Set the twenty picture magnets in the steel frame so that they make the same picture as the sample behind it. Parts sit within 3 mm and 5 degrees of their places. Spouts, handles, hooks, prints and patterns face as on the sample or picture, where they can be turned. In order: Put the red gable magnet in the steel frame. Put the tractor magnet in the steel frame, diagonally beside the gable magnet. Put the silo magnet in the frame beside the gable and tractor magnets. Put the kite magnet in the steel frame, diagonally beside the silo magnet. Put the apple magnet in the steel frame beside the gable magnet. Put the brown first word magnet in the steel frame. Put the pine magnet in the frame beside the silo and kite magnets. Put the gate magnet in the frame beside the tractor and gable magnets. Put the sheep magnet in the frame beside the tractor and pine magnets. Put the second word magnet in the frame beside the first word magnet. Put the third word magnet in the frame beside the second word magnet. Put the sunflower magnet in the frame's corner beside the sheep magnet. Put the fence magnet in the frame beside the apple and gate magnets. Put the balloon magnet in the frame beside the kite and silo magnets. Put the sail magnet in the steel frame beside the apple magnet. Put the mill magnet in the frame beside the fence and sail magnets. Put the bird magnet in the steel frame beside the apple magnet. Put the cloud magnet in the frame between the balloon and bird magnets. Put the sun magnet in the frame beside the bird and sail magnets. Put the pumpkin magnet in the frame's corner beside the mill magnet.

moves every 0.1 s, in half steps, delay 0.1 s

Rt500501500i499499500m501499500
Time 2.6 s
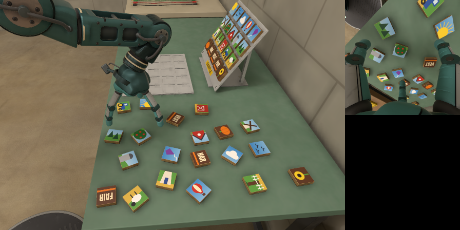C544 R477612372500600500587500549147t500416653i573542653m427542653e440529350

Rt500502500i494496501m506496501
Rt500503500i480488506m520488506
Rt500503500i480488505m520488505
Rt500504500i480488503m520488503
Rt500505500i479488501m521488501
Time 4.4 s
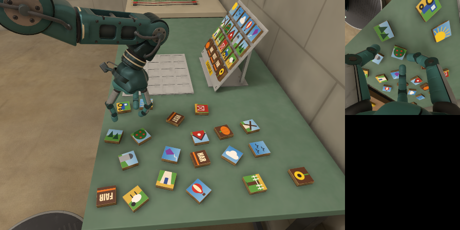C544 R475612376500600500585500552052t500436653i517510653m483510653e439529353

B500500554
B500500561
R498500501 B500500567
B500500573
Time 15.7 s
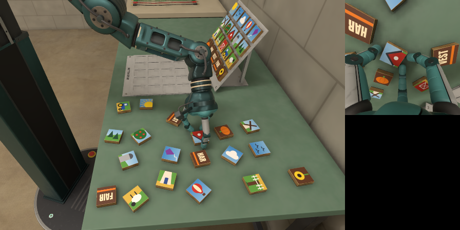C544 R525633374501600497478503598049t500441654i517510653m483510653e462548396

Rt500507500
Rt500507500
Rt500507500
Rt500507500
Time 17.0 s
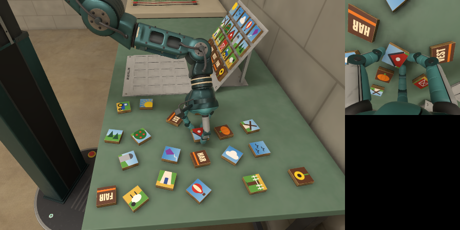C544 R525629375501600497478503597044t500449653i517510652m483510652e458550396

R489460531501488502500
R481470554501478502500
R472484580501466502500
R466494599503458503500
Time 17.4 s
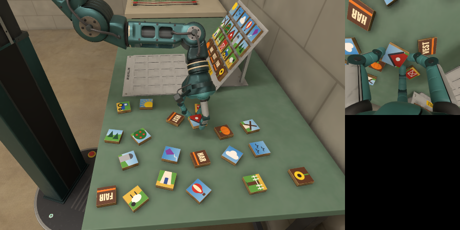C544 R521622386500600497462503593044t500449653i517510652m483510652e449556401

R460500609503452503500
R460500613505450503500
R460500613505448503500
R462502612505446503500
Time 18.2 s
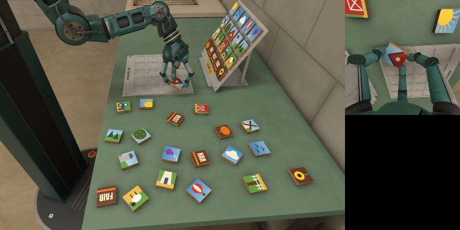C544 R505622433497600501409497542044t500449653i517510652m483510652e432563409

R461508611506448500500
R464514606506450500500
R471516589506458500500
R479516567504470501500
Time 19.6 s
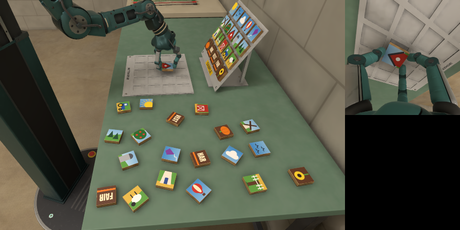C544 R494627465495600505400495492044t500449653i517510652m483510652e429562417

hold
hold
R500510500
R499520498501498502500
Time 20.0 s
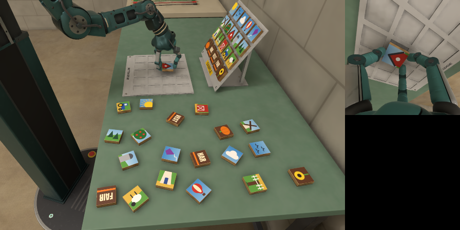C544 R494628464495600505400495492044t500449653i517510652m483510652e429562417

R499518498
R500510500
R500506500
R499502498
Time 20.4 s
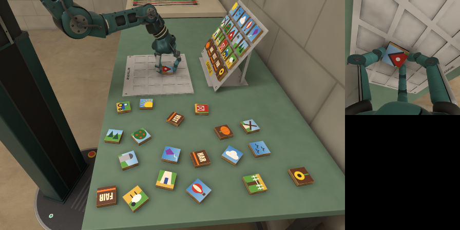C544 R494631464494600505401495492044t500449653i517510652m483510652e430562417

hold
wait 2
Rt500494500
hold
R500500500t500494500
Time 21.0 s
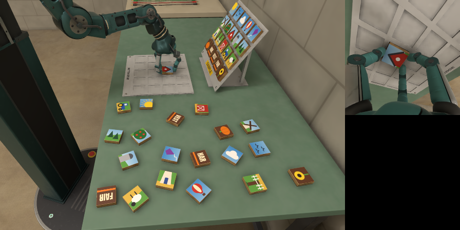C544 R494631464494600505400495492044t500448653i517510652m483510652e430562417

Rt500494500
Rt500494500
Rt500494500
Rt500494500
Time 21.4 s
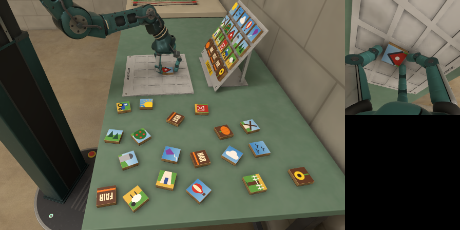C544 R493631464494600505400495492048t500440653i516509652m484509652e430562417

Ri498499499
hold
hold
R497492499
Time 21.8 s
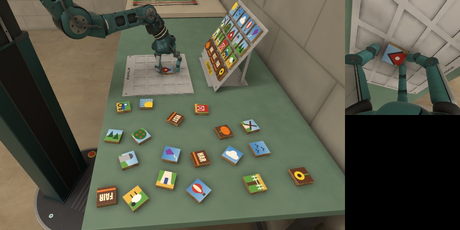C544 R493631464494600505400495492052t500434653i516509652m484509652e430562417

R496482499
R492474496498502501500
R491466490498506501500
R486468475498516501500t500501500
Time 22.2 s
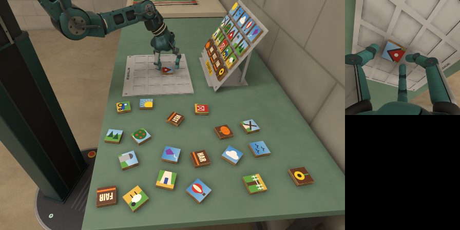C544 R492627463494600504400495493051t500434653i515509651m484509652e429562416

R476476455497528499500t500501499
R461488435496542499500
R445496419494552500500
R438500408493560498500
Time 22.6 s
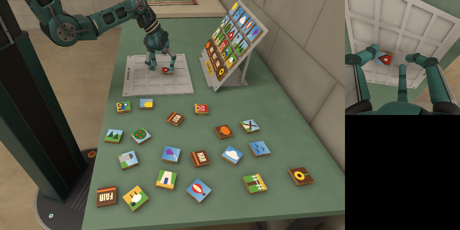C544 R486622452496600504402495518050t500435652i515508651m484509652e422565411

R437502406493564498500
R437502406493568498500
R437504406493570498500
R440510408493572498500
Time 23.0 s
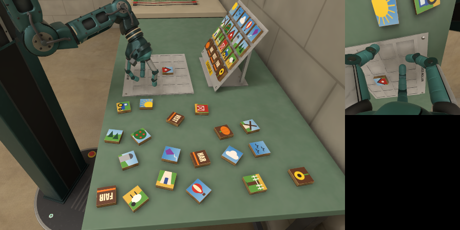C544 R472622431499600501423499563050t500435652i515508651m484509652e410567400

R441516411493572498500
R450518426495564497500
R461518443497550499500
R477516465498532501500
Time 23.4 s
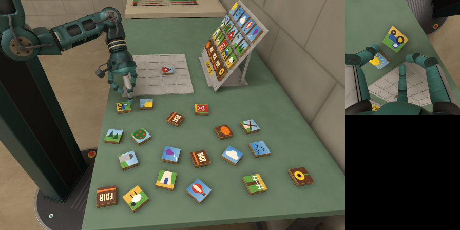C544 R460625413501600498463503593050t500435652i515508651m484509652e400566393

R489512485498516501500
R498506494
hold
R500500500500500500500
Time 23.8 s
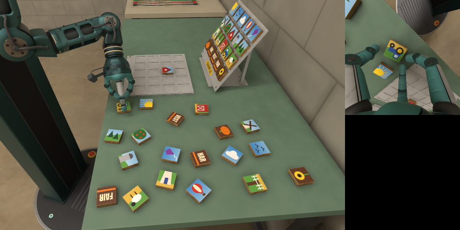C544 R458628410501600497473503596050t500435652i515508651m484509652e398566392

hold
R500502500
R501514502
R499528503
R501528502
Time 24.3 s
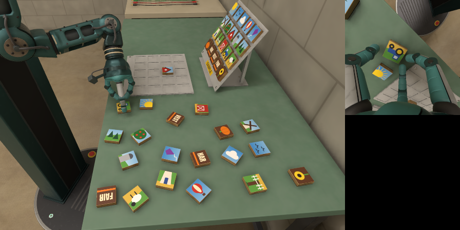C544 R458631410501600497474503596050t500435652i515508651m484509652e398566392

R500522500
R500512500
hold
hold
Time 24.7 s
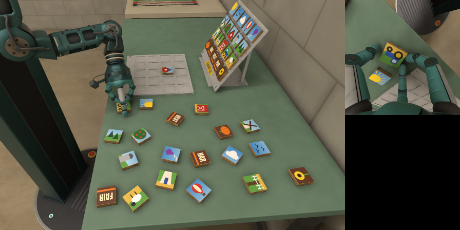C544 R458634410501600497474503596050t500435652i515508651m484509652e399566392

Rt500507501
hold
Rt500507501
Rt500507500
Rt500507500
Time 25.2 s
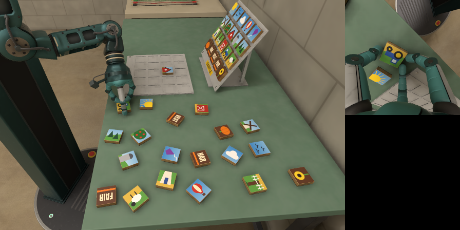C544 R458634410501600497474503596045t500442653i515508651m484509652e399566392

Rt500507500
Rt500507500
Rt500507500
hold
Rm501499500
Rm502499499
hold
R500498500
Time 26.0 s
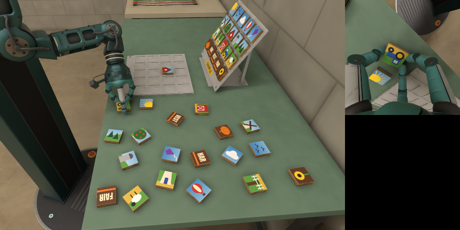C544 R458634410501600497474503596042t500448654i515509651m484509652e399566392

R500488500
R500476500499500498500
R501464504501500496500
R505456509503498495500
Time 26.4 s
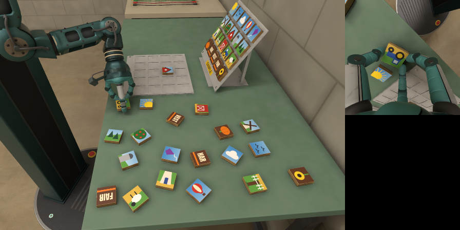C544 R458630410502600497474504596042t500448654i515509651m484509652e398566392

R514460525503498495500
R526468544505500494500
R542480567506502494500
R551492583508504493500
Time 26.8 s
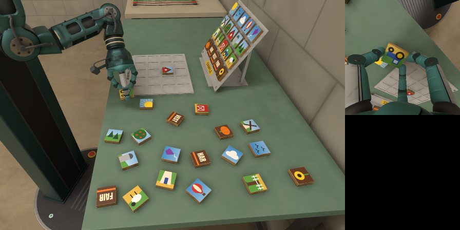C544 R462622417507600500473502596042t500448654i515509651m484509652e401566393

R556500592510508493500
R558502591513512494500
R558508591510514499500
R554516586505516503500
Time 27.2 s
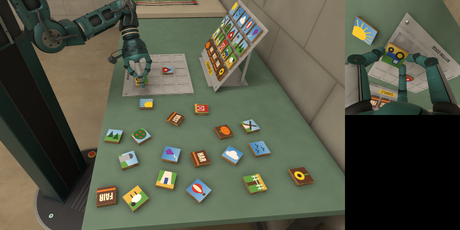C544 R475622437512599507480496598042t500448654i515509651m484509652e414566404

R546522574502516506500
R534524556499512509500
R521520535499508509500
R511514515498504507500
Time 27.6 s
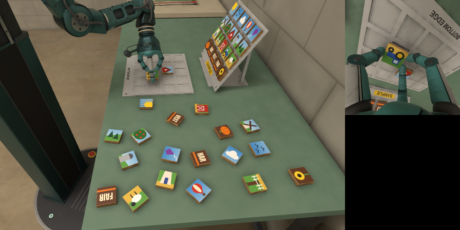C544 R484627452507600506491495599042t500448654i515509651m484509652e430561420

R503506503
hold
hold
R502508499500502500500
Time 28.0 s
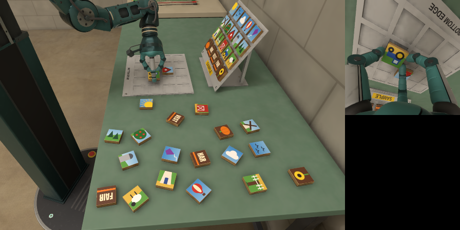C544 R484628454505600505492495600042t500448654i515509651m484509652e434559423

R502514499501502502500
R502512499
R500510500
hold
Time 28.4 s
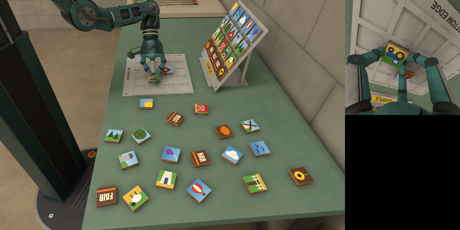C544 R485631453504600505493495600042t500448654i515509651m484509652e434559423

R497502499
R497502499
hold
hold
Rt500494500
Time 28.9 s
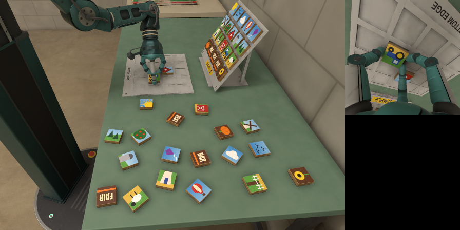C544 R485631453504600505493495600042t500448654i515509651m484509652e434559423

hold
Rt500494500
Rt500494500
Rt500494500
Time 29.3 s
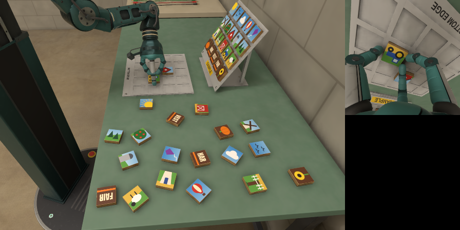C544 R484631453504600505493495600045t500442654i515509651m485509651e434559423

Rt500494500
Rt500494499
hold
hold
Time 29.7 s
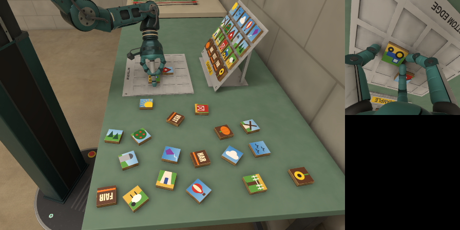C544 R484631453504600505493495600050t500434653i515509651m485509651e434559423

R501490504501500497500
R499478504503500495500
R497468499506500492500t500501501
R497464490506498492500t500502500
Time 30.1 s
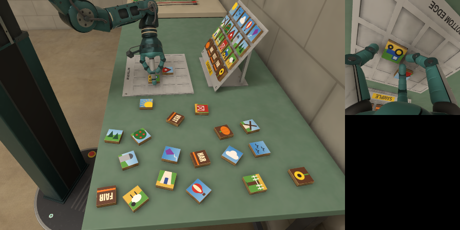C544 R484628454507600507493494600050t500433653i515509651m485508651e433559423

R496476489503498495500
hold
hold
R501498496
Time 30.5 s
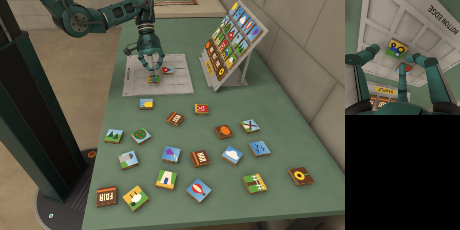C544 R484624452510599509492492599049t500435653i515509651m485508651e429561419

R498494486500496500500
R493494464498492501500
R490492442496488501500
R489494418496484501500
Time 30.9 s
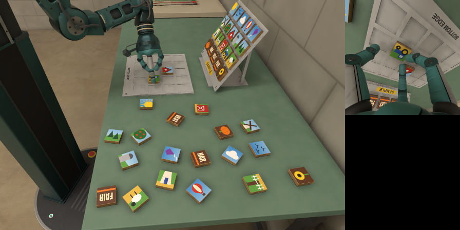C544 R483623447509599508487493599049t500435653i515508651m485508651e427563416

R486498402496482501500
R485500392496484501500
R485500390496486501500
R483500390496488501500
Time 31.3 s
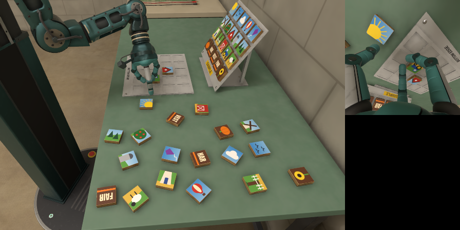C544 R480622425507600507475495597049t500435653i515508651m485508651e417566405

R483500392494490502500
R485500392494492502500
R485500390494494502500
R485500392496496501500
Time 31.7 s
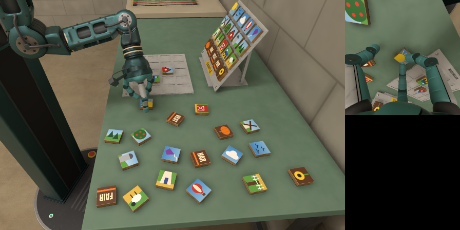C544 R477622401505600505468497595049t500435653i515508651m485508651e406567398

R485500392497498503500
R485502390495498504500
R487502389494496502500
R488508393494494502500
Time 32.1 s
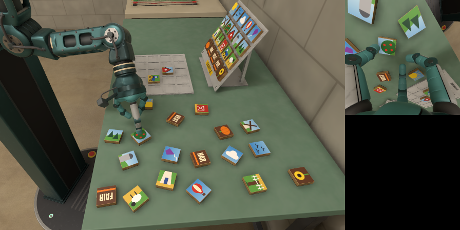C544 R473622376502600503466498594049t500435653i515508651m485508651e400567399

R488512399495492504500
R490516413497492503500
R492518433496494501500
R496514459
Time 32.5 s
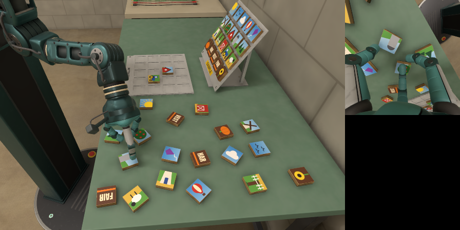C544 R470625356500600501461499592049t500435653i515508651m486508651e403567400

R498510482498498501500
hold
hold
hold
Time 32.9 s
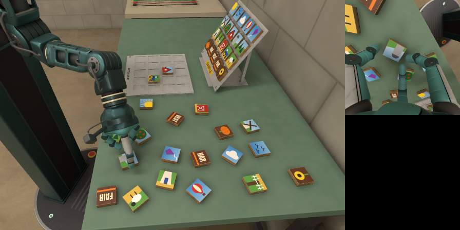C544 R470627352499600500459500591049t500435653i515508651m486508651e405567400

R500500500
R500502500
R500516500
R500528500
R500528500499500498500
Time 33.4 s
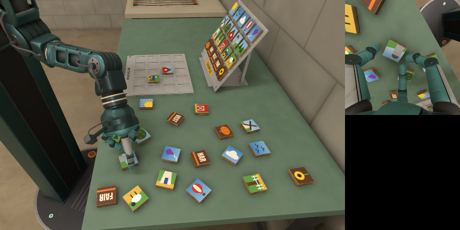C544 R469629352499600500459500591049t500435653i515508651m486508651e405567400

R500522500
R500512500
hold
R500500500
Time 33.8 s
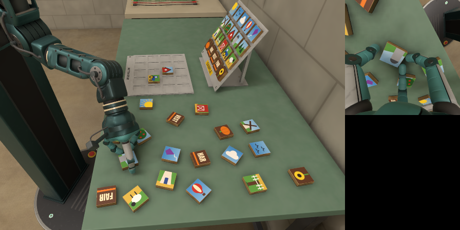C544 R470633352500600500459500591049t500435653i515508651m486508651e405567400

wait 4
R498500501
hold
hold
hold
Rt500507501
hold
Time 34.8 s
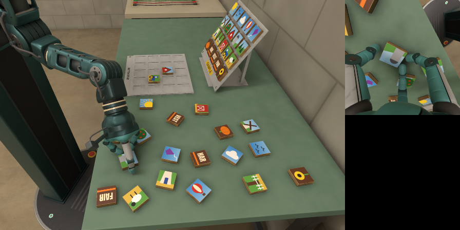C544 R469633352500600500459500591049t500435653i515508651m486508651e405567400

Rt500507501
Rt500507500
Rt500507500
Rt500507500
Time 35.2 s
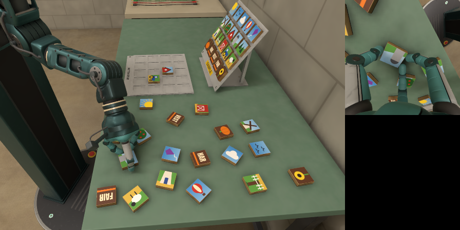C544 R469633352500600500459500591042t500445654i515508651m485508651e405567400

Rt500507500
Rt500507500
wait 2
R501490502
R501478502
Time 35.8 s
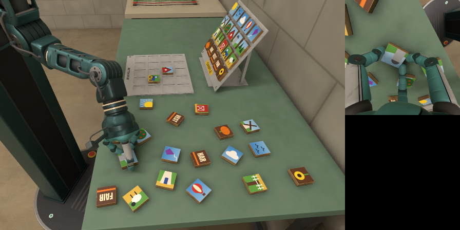C544 R469633352500600500459500591041t500448654i515509651m485509651e405567400

R501466504
R504460511
R509462531503502501500
R515470554
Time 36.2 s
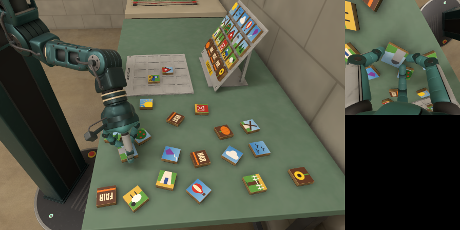C544 R470625354500600500460500591041t500448654i515509651m485509651e404567400

R524482578504502501500
R528496598505504503500
R534500609505504503500
R535500613507502502500
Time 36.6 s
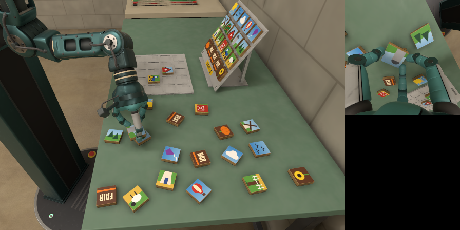C544 R475622372499600502462498592041t500448654i515509651m485509651e404567399

R535500613507502502500
R533502613507502502500
R535500613507504502500
R535500613508508504500
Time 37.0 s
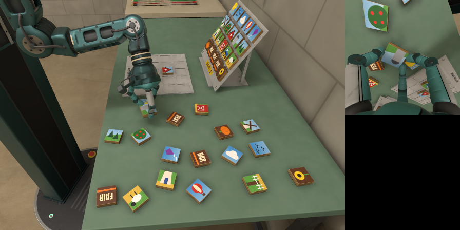C544 R483622397498600506463494593041t500448654i515509651m485509651e411567399

R536500615506510505500
R536500615506512505500
R535500613506514505500
R535502613506516505500
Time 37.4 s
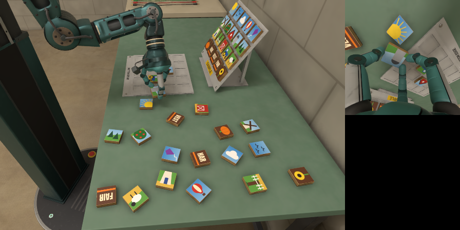C544 R490622423496599509472490595041t500448654i515509651m485509651e426565406

R532506611506518505500
R531510606506520505500
R527514588505518503500
R520516565503516503500
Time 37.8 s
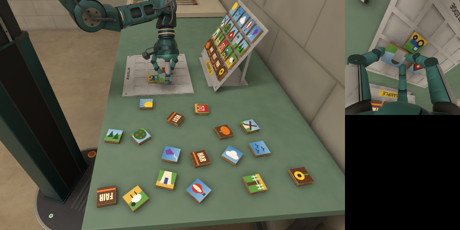C544 R497624447494599513486486598041t500448654i515509651m485509651e441557419

R512514538
R505508517502504499500
R499504504
hold
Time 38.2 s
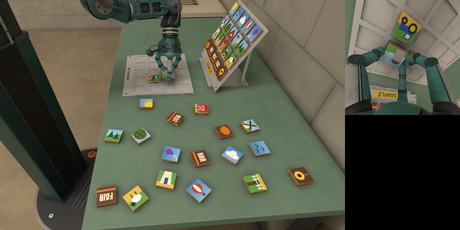C544 R499627454494599515492485599041t500448654i515509651m485509651e449551427

R500500500
hold
hold
R502508499496500501500
R503516501494500500500
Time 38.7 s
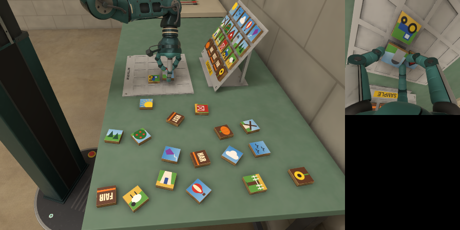C544 R499627454494599515492485598041t500448654i515509651m485509651e449551427

R501514502
R501510502
R500506500
R501504497
